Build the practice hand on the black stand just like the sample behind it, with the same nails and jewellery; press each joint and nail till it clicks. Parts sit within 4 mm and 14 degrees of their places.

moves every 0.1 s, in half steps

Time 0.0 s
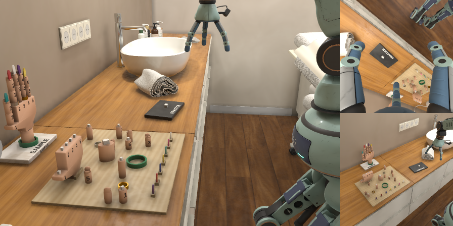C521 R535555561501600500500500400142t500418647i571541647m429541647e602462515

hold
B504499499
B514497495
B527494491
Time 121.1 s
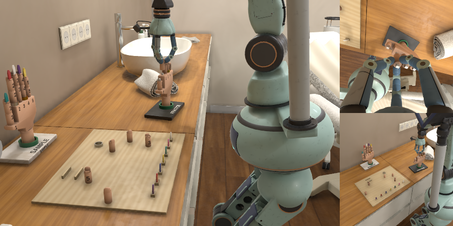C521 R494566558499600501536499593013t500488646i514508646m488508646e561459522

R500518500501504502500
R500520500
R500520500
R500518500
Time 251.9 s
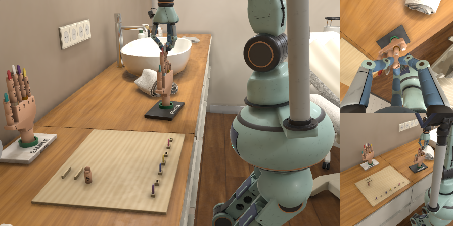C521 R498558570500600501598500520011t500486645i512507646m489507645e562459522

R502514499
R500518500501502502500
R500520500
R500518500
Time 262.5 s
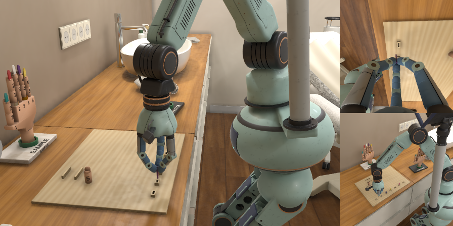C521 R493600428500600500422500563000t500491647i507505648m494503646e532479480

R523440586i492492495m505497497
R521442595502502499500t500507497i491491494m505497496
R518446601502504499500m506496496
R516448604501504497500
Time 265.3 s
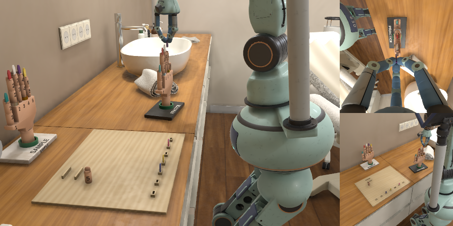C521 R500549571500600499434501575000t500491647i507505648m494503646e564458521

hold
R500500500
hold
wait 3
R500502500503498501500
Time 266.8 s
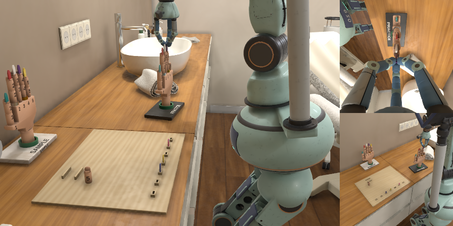C521 R499553571501600505431497572000t500491647i507505648m494503646e564458521

R500508500
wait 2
Ri492491494m503499499
Rt501508496i491491493m503498498
Rt501509496m504498498
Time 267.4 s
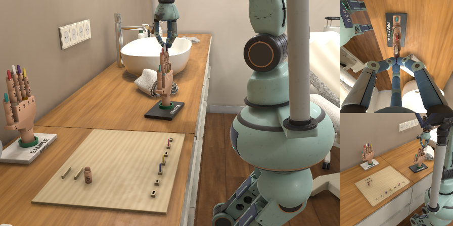C521 R499554571501600505431497572000t500491647i507504647m494503646e564458521

Rt501509496
Rt500506497i494493496m501499499
Rt500502499i498498499m501500500
Rt500499500i501500500m499500500
Rt500497500i503501500m497502500
Rt500495500i504502500m495503500
Rt500492499i508504499m493504500
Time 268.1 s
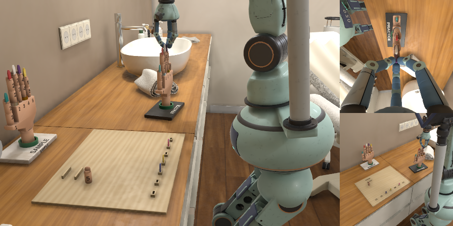C521 R499554571501600505431497572006t500488647i509506647m492504646e564458521

Rt500495499i506503499
Rt500498500i503501500m497502501
R500498500i501500500
R500490500
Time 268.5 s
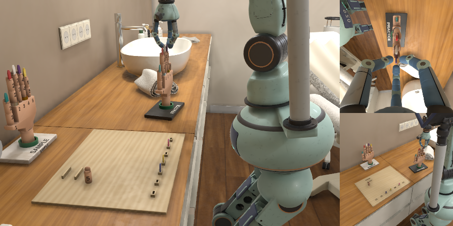C521 R499554571501600505431497572017t500483647i514508647m486507647e564458521

R499480498496498502500
R498476496494498500500
R498476494492500501500
hold
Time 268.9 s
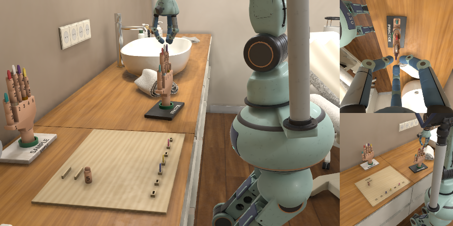C521 R499549570500600501431499572016t500484647i514508647m486508647e565458521

R500496500
hold
R500500500t500506500i496497500m505498500
hold
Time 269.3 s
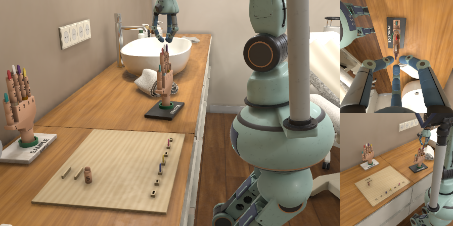C521 R499549570499600500431500572012t500487647i513507647m488507647e565458521

Rt500506500i495497500m505497500
Rt500506500i495497500m505497500
Rt500506500i495497500m505497500
Ri495497500m505497500
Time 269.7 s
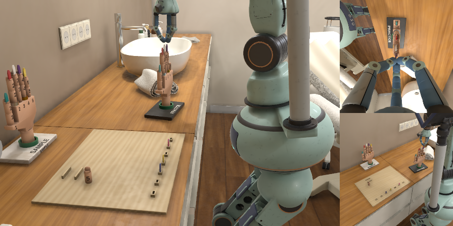C521 R499549570500600500431500572001t500493648i508504648m493504648e565458521

R500502500t500505497i494497496m506496496
R500504500t500506497i493496496m507496496
R500510500t500507497m507496496
R500516500
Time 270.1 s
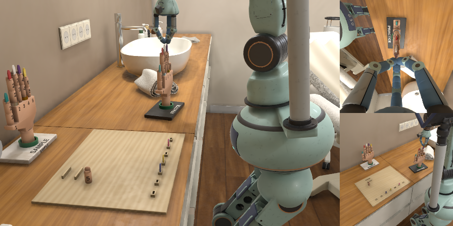C521 R499551570500600500431500572000t500494647i507504647m494504648e564458521

R500518500
R500518500
R500520500499500498500t500506497i493495496m508493495
R500520500
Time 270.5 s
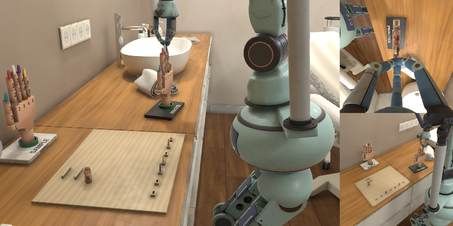C521 R498552570499600500431499572000t500496647i506504646m496505647e564458521

R502512499i492495496m507493495
R502502499
R502490499t500503499i496498498m504497498
R500474500t500499500i499500500m500499500
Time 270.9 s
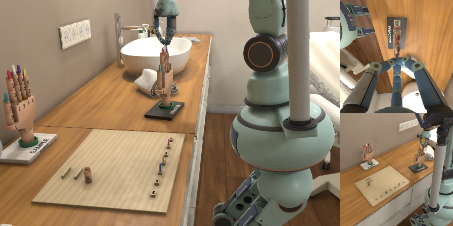C521 R499550570500600500431500572000t500494647i507504647m495505647e564458521

R500468500t500488500i510506500m490505500
R500476500t500488499i508505499m490504499
R501486502
hold
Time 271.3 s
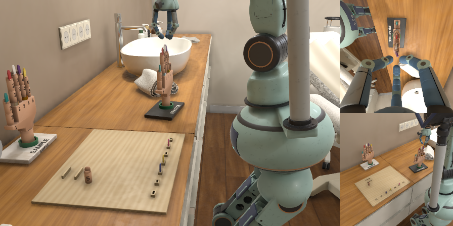C521 R499546570500600500431500572018t500483647i515509646m486509647e565458520

R500498500
Rm499500500
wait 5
R500502500
R500506500
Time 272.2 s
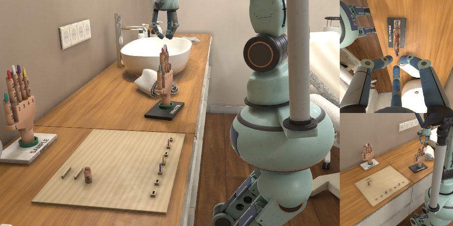C521 R499546570500600500431500572020t500482647i515509646m485509647e565458520

R500512500
R500516500
R500514500
R500508500
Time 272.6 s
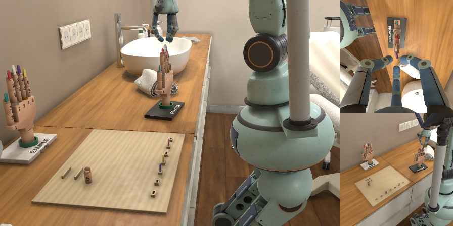C521 R499549570500600500431500572020t500482647i515509646m485509647e565458521

hold
hold
Rt500505500i496498500m504497500
hold
Rt500505500i496498500m504497500
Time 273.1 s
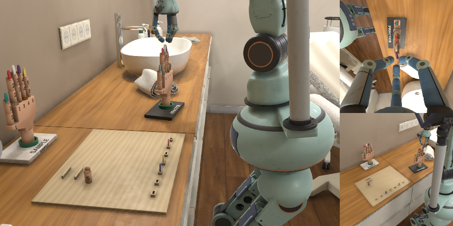C521 R499549570500600500431500572012t500486647i512508646m488507647e565458521

Rt500505500i496497500m505497500
Rt500505500i496497500m505498500
Rt500505500i496497500m505497500
Rt500505500i496498500m505497500
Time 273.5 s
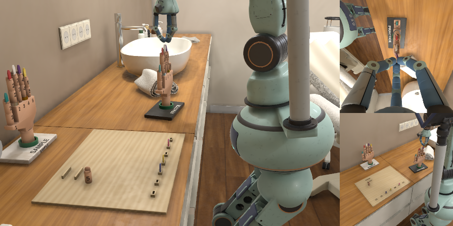C521 R499549570500600500431500572002t500492647i508505647m492504647e565458521

Rt500505500i496498500m504497500
Rt500502500m502499499
R500504500t500505497i494496497m507496496
R500508500t500506497m508495496
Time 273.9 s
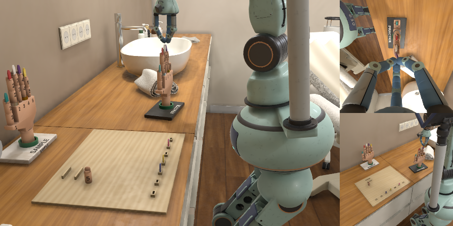C521 R499550570500600500431500572000t500493647i507504647m494504648e564458521

R500514500
R500518500i494497497
R500522500
R500522500
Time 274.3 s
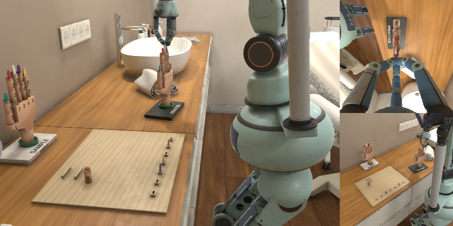C521 R499552570500600500431500572000t500493648i506503646m494504648e564458521

R502524499
Ri496498498m507496496
R500510500t500505497
R500490500m508497496
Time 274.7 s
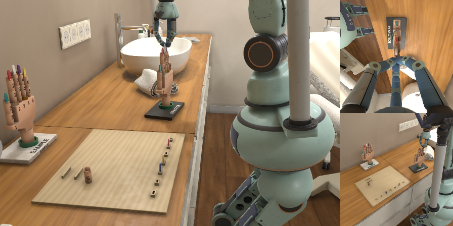C521 R499553570500600500431500572000t500493648i509503647m492503648e563458522

R500476500t500501498i496500498m504499497
R500464500t500494499i503503499m497503498
R500468500t500489499i509505500m491505499
R500478500t500490500m491505500
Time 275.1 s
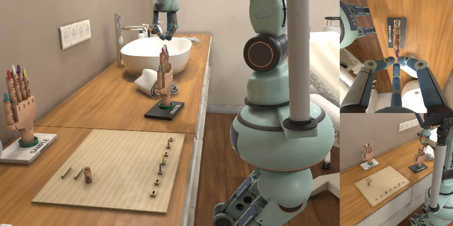C521 R499546570500600500431500572011t500485646i512507646m489506646e565458520

hold
R500496500t500498500
hold
hold
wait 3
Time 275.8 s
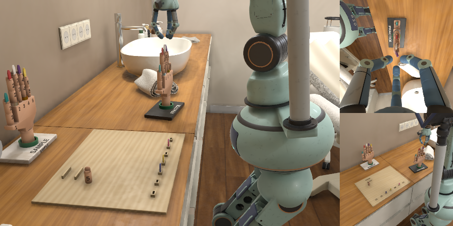C521 R499546570500600500431500572021t500482646i516509646m484509647e565458520

R498504501
R496508502
R496510502
R496512502
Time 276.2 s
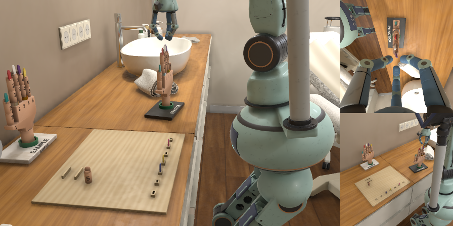C521 R498547570500600500431500572021t500482646i516509646m484509647e565458521

R496512502
R496510502
hold
hold
Rt500504500i496498500m505497499
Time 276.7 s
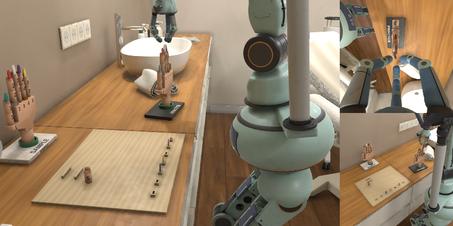C521 R497549570500600500431500572021t500482646i516509646m484509647e563458521

hold
Rt500504500i496498500m505497500
Rt500504500i496498500m504498500
Rt500504500i496498500m504498500
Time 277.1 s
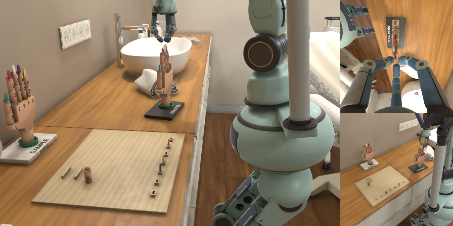C521 R497549570500600500431500572010t500486646i512507647m489506647e563458521

Rt500504500i496497500m505497500
Rt500504500i495497500
Rt500504500i495497500m504497500
Rt500504501i495498500m504498500
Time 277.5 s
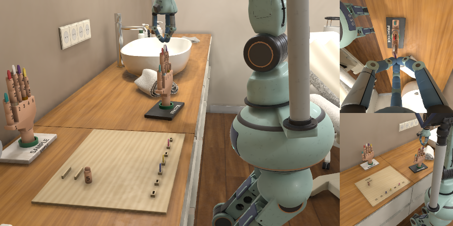C521 R497549570500600500431500572001t500491646i508504647m493504647e563458521

R500502500t500505500i496498499
R500506500t500505498i493496496m507496496
R500510500t500505497i493496496m507496496
R500512500
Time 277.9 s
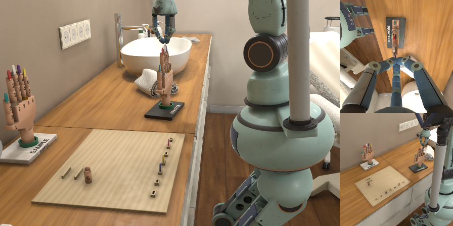C521 R497550570500600500431500572000t500492647i506504648m494504648e563458522

R502512499t500505497i492496496m507496496
R502510499
R504504498t500507497i490494495m510494495
R506504498
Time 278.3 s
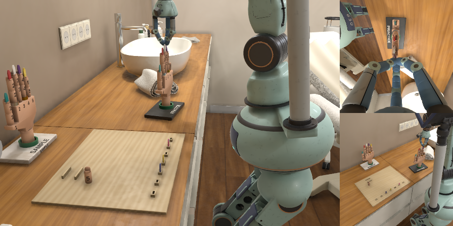C521 R498552570500600500431500572000t500494646i505503647m495503647e563458522

R506506498
R506510498i490494494m510495494
R504514498
R502518499
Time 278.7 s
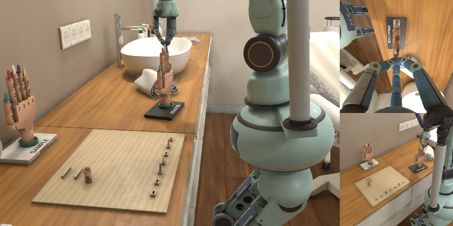C521 R499552570500600500431500572000t500494647i505503648m495503648e564458521

R502520499
R502520499
R503518501
R503514501
R502504499
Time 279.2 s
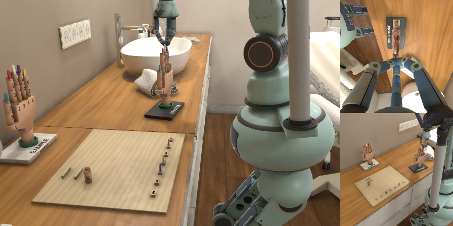C521 R498552570499600500431499572000t500495646i505503647m495503647e564458521

R502492499t500504498i493496496m507495496
R502480499t500502499i497498499m503498499
R502472499t500495499i504503499m495503499
R500474500t500489500i509506499m490505499
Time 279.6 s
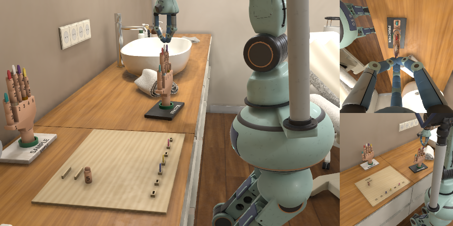C521 R499548570500600500431500572000t500492647i507504648m493505648e565458520

R498482501t500490500
R500492500t500493500i507504500m493503500
R500498500
Ri501500500
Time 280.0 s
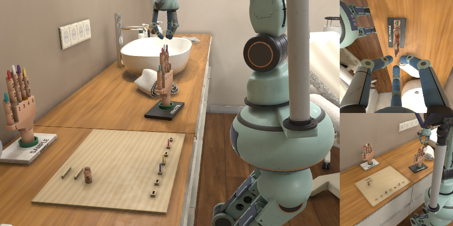C521 R499546570500600500431500572020t500482646i515509647m484509647e565458520

R500500500
hold
hold
Rm500500499
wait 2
R501502502t500502499i497498498m503498499
R501506502t500505498i492496496m508496497
R502512504t500501500i498499500m501500500
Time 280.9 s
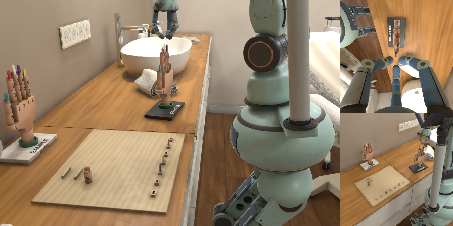C521 R499547570500600500431500572011t500485645i511507644m489506645e565458520

R503516503t500503499i496498498m503498498
R503520503t500497501i504502502m497502502
R502522504t500501500i499499500m502499500
R501524502t500504499i495497498m506497498
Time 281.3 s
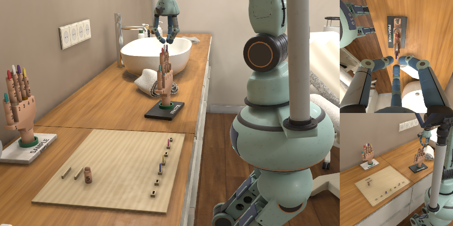C521 R499551571500600500431500572012t500485646i512507645m488507646e564458521

R501522502t500506498i492495496m508495496
R500516500t500498501i503502501m497502501
R500512500i506504503
Rt500495502i507504504m494504503
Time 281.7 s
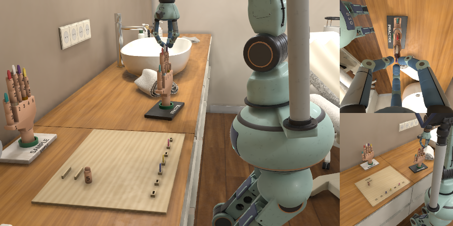C521 R499554571500600500431500572013t500485646i512507646m488507645e563459522

Rt500498501i503502502
Rt500504501i497498501m503498501
Rt500505500i495497500
Rt500506500m504497500
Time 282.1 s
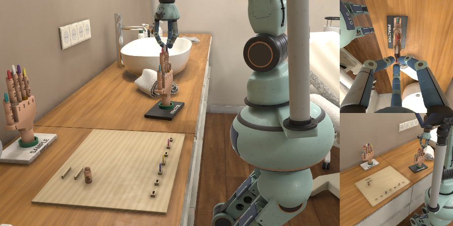C521 R499554571500600500431500572008t500488647i510506647m490506647e563459522

Rt500506500i494497500m505497500
Rt500505500i495497500m505497500
Rt500501500i499499500m505497500
Rt500503498i496497497m503499498
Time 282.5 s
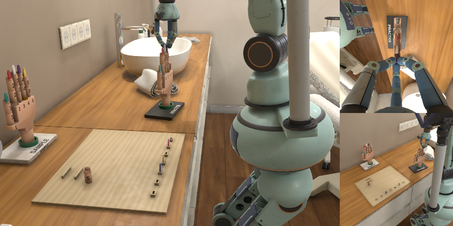C521 R499554571500600500431500572002t500490648i508506648m494503647e563459522

Rt500507496i492494494m506497495
Rt500510495i488492493m508495494
Rt500506497i492494495m505497497
Rm504498498
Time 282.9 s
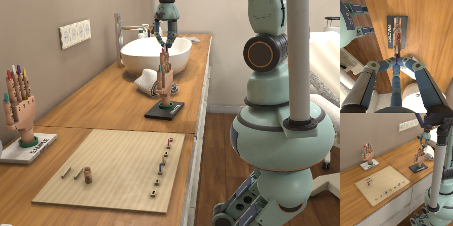C521 R499554571500600500431500572000t500492647i507505647m495503646e563459522

hold
Rt500506497i493494496m504498498
hold
R500500500
hold
R500498500
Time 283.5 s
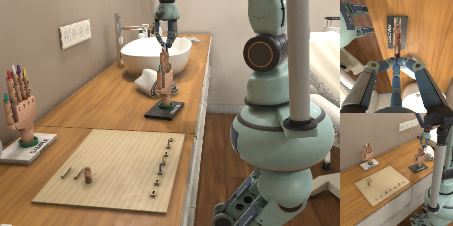C521 R499554571500600500431500572000t500492647i507505647m495503646e563459522

Ri493493495
R500498500
hold
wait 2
R500498500
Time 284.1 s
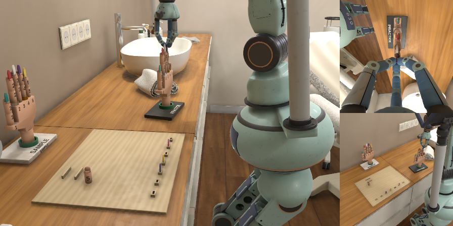C521 R499554571500600500431500572000t500492647i507505647m495503646e563459522

R500496500
R500492500i493492495m503498498
R500488500
R500484500
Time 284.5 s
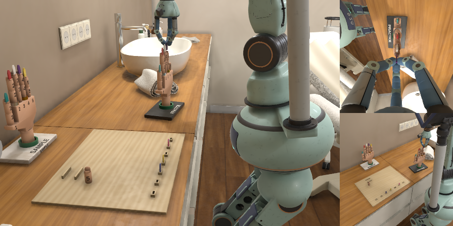C521 R499552571500600500431500572000t500492647i507505647m495503646e564458521

R500484500
R500490500
R500494500
R500496500
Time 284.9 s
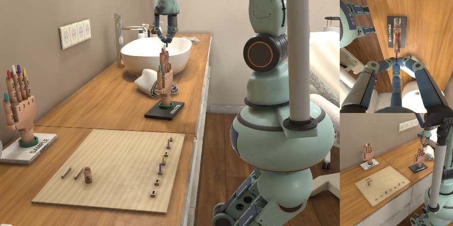C521 R499549571500600500431500572000t500492647i507505647m495503646e564458521

Rt500507497m502499499
hold
hold
hold
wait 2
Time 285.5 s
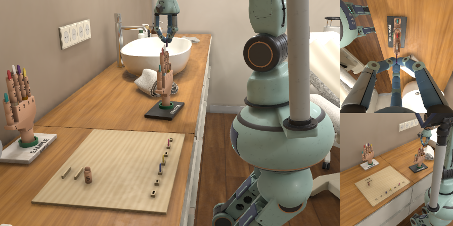C521 R499549571500600500431500572000t500492647i507505647m494503646e564458521

R500500500500502500500
R500502500502504499500
R500506500504506500500
R499510498504510500500
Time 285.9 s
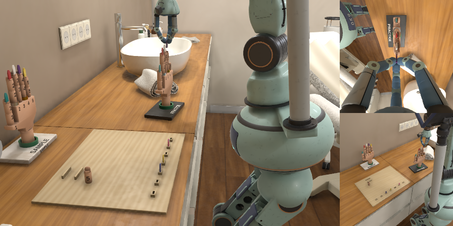C521 R499550571500600502434499575000t500492647i507505647m494503646e565458521

R499512498502510499500
R500512500502506499500
R500514500
R500514500
